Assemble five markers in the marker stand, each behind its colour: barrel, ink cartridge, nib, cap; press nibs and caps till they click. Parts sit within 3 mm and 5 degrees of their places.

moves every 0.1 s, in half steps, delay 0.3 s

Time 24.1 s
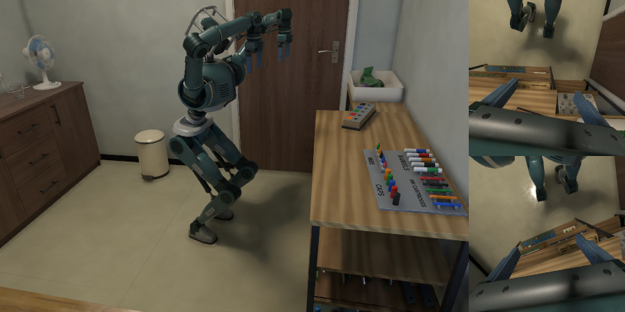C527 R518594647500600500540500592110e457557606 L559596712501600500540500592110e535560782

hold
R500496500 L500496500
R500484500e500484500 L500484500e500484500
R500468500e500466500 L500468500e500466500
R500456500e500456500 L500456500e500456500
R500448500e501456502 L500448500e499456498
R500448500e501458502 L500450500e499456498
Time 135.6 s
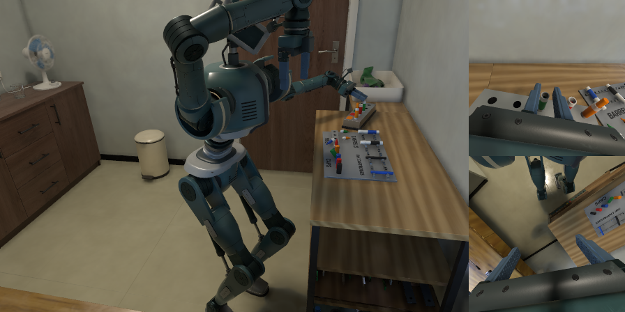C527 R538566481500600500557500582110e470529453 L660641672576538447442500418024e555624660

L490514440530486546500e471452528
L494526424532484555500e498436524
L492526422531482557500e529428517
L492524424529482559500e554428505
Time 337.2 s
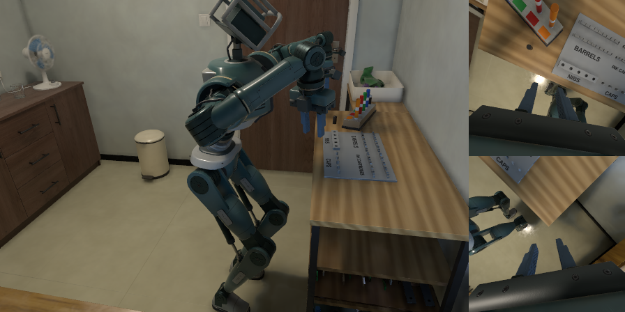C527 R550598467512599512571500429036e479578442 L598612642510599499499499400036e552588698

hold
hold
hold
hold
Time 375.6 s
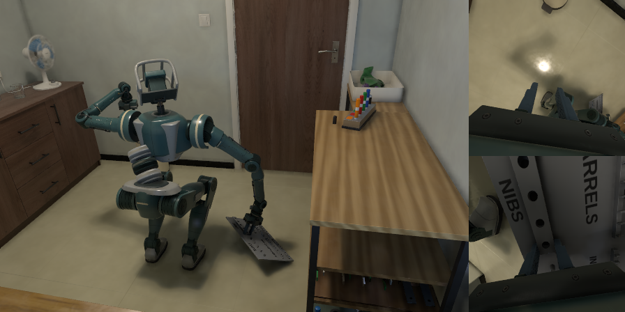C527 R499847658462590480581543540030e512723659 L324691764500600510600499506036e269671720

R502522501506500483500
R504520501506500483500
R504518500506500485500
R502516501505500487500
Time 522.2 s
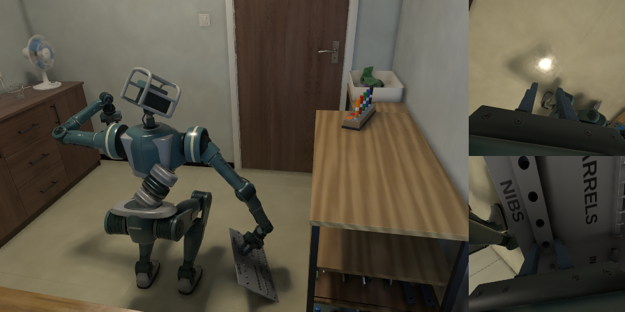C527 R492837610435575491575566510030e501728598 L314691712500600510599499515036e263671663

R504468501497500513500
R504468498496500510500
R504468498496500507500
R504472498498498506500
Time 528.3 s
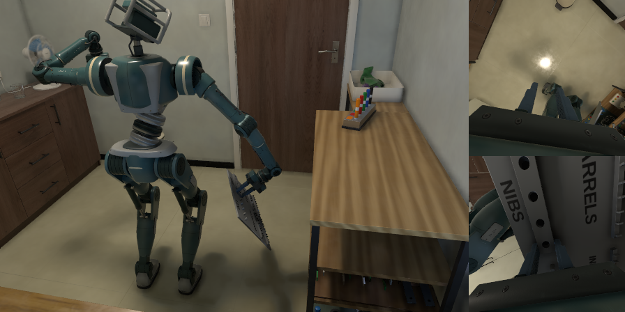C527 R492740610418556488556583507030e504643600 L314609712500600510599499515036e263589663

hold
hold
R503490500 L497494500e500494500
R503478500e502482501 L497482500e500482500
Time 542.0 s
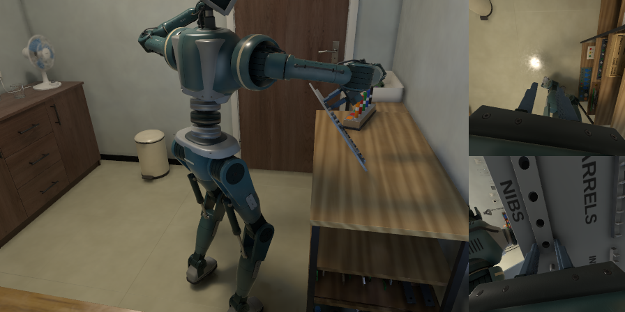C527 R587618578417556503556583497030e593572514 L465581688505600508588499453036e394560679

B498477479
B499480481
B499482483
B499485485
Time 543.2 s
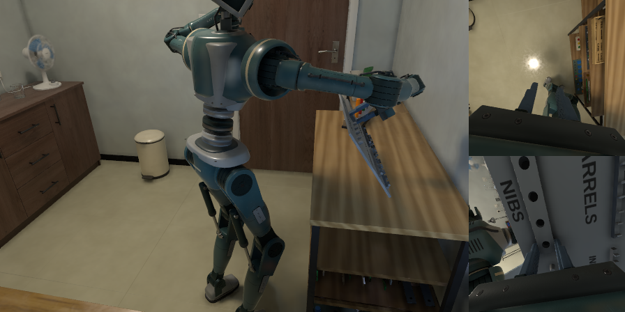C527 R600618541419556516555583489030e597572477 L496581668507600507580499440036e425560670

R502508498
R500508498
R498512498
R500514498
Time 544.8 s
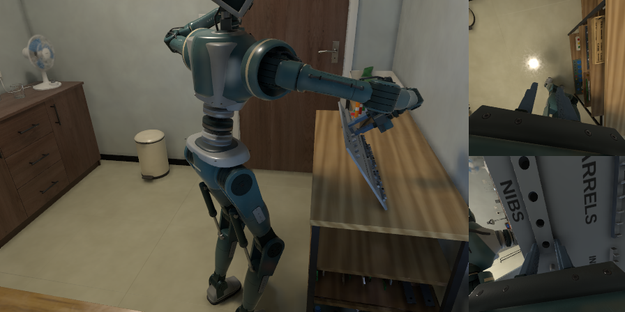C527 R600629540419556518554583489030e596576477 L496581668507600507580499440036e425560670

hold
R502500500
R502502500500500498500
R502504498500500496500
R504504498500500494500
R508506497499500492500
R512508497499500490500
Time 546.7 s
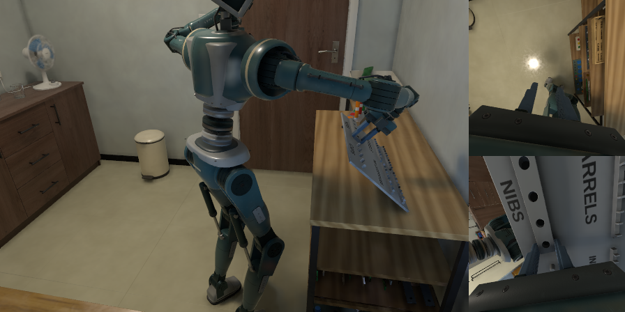C527 R606638539437577514575564484030e595574475 L496581668507600507580499440036e425560670

R518526497497500482500
R518526497497500482500
R516526497497498482500
R522530494497498480500
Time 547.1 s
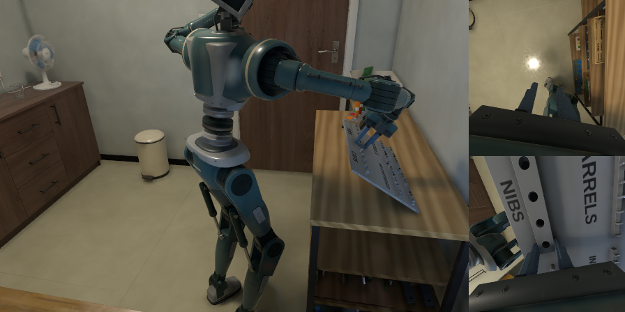C527 R610645538450586511584551482030e595574473 L496581668507600507580499440036e425560670

R524532494496498478500
R522530494497498480500
R520528495499498480500
R520528495499498482500
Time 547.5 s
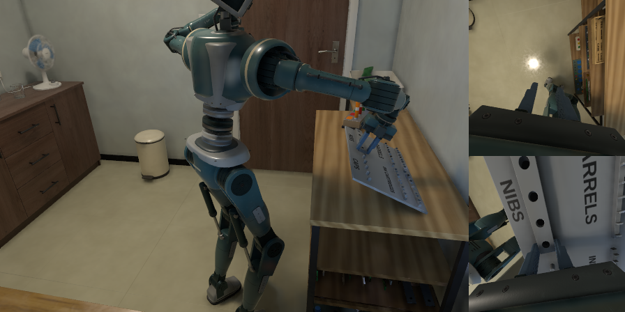C527 R612650537460591509589541481030e595575473 L496581669507600507580499440036e425560670

R518528495497498482500e502500504
R518526497497498482500e502498504
R518524497497498484500
R516522497499498486500
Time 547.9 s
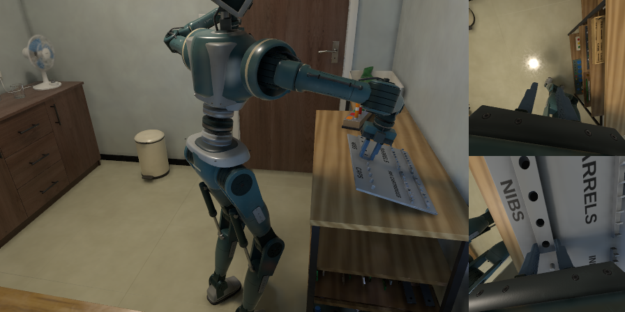C527 R616657536474596506594527480030e594576473 L496581668507600507580499440036e425560670

R514520497499498486500
R512516497499498486500
R512514497497498488500
R510512497497498490500
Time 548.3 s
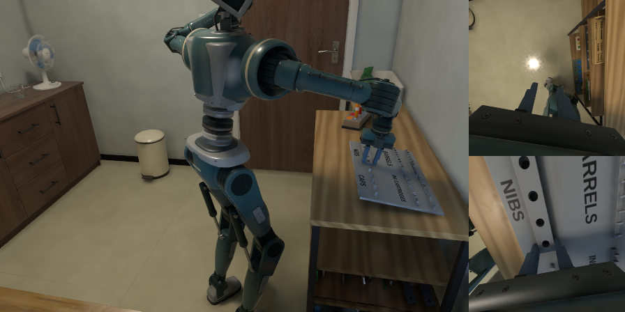C527 R619663536485599504597516480030e595577474 L496581668507600507580499440036e425560670

R508510499499498492500
R508508499500498494500
R506504500
R502502500500500498500
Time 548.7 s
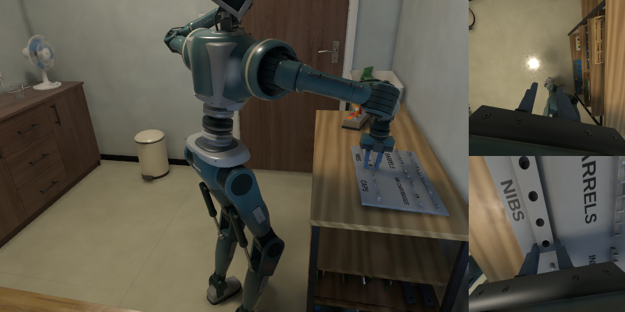C527 R621667535493600502598507480030e595578474 L496581668507600507580499440036e425560670

R500500500
hold
hold
R512500497498500498500
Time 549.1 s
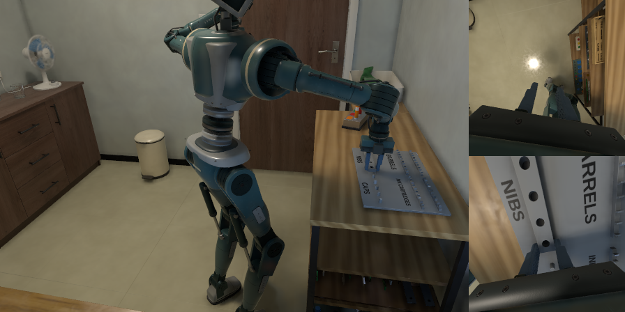C527 R622669535498600501598503480030e595578474 L496581668507600507580499440036e425560670

R522502494498500496500
R530502492498500496500
R532500492498500496500
R534498492
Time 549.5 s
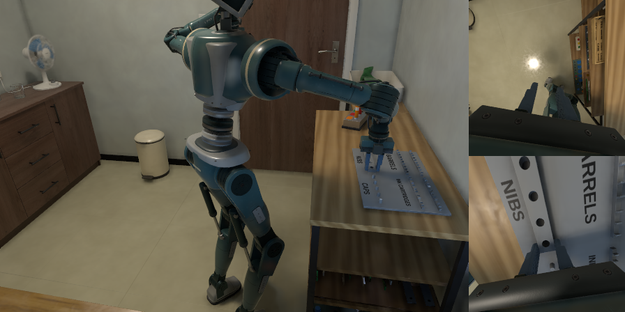C527 R623669535498600501598502480030e595578475 L496581668507600507580499440036e425560670

R535496492
R535498492
R534498492
R524498494
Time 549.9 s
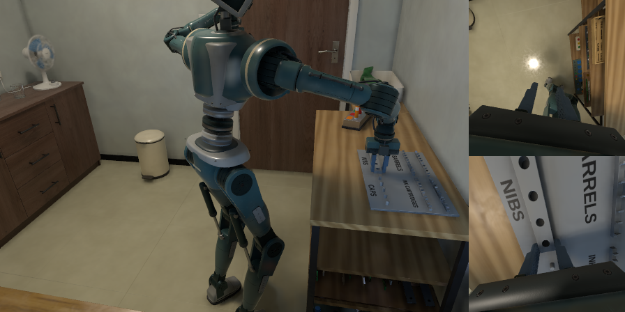C527 R628670533499600500598501480030e595579477 L496581668507600507580499440036e425560670

hold
hold
hold
R502500500502498500520
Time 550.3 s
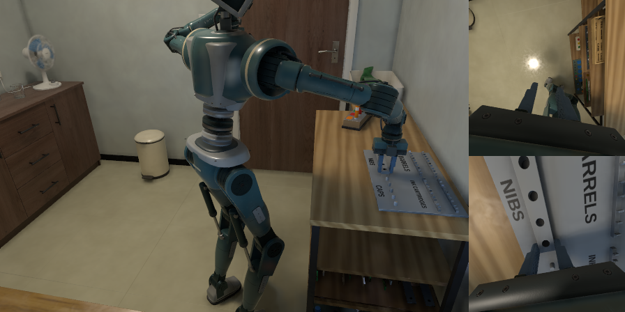C527 R634670532499600499598500480030e596579478 L496581668507600507580499440036e425560670

hold
hold
hold
hold
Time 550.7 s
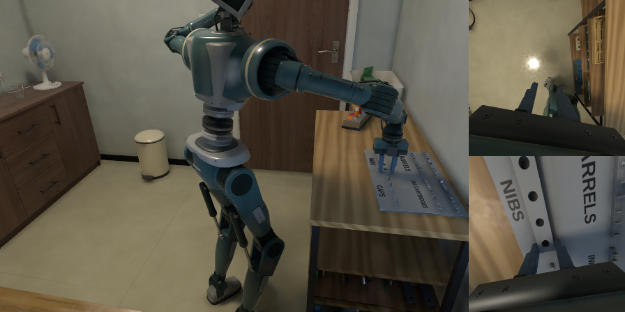C527 R635670532500600500598500481040e596579478 L496581668507600507580499440036e425560670

hold
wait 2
R498468500
R496434500
R488412503
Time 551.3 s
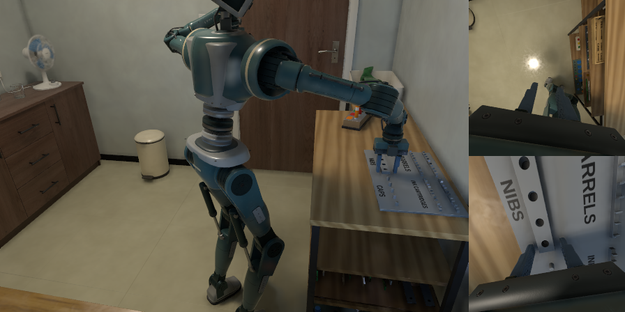C527 R635670532500600500598500481050e596579478 L496581668507600507580499440036e425560670

R472410506500502500520
R443412514
R415420520e488466469
R399424523
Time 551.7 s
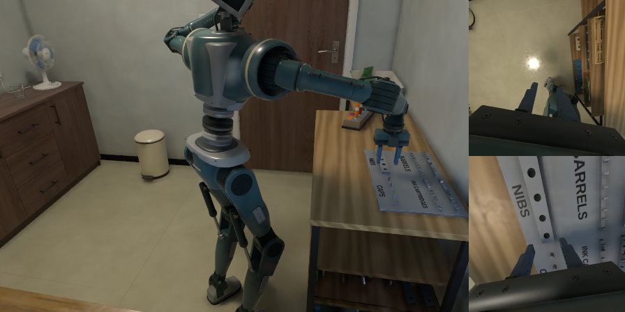C527 R633658532500600500598500481050e595575474 L496581668507600507580499440036e425560670

R397430523
R413442520
R433456515
R463476509
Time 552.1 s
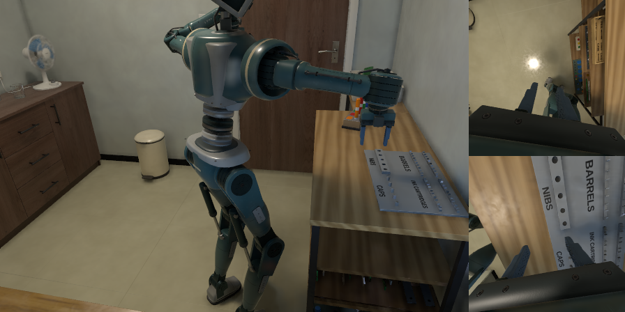C527 R614638537501600501598500480070e592567466 L496581668507600507580499440036e425560670

hold
hold
hold
hold
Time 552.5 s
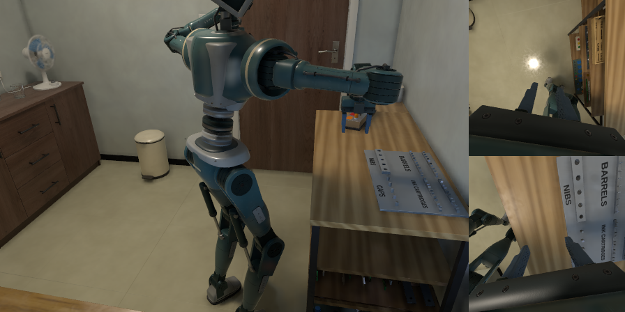C527 R603630539500600501598500480070e591565465 L496581668507600507580499440036e425560670

R498500500
hold
R500500500
hold
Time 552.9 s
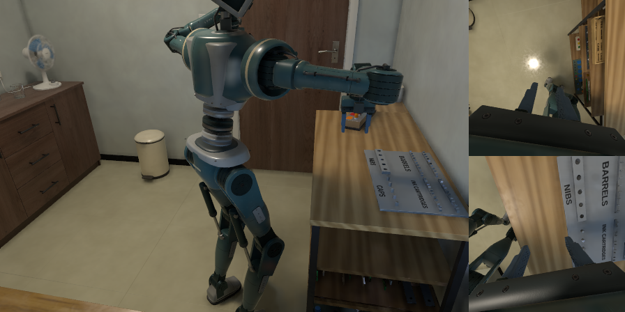C527 R603630540500600501598500480070e592566465 L496581668507600507580499440036e425560670

hold
hold
hold
hold
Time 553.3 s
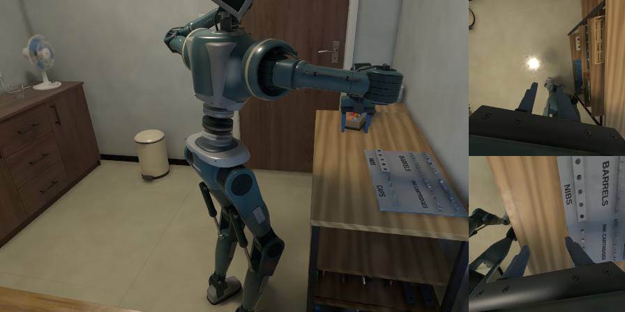C527 R603630539500600501598500480070e592566465 L496581668507600507580499440036e425560670

hold
hold
hold
hold
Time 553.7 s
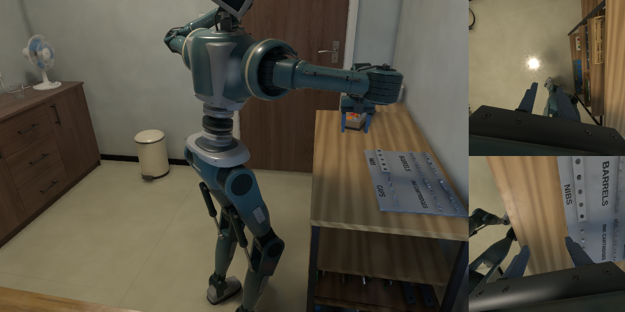C527 R603630539500600501598500480070e592566465 L496581668507600507580499440036e425560670

done
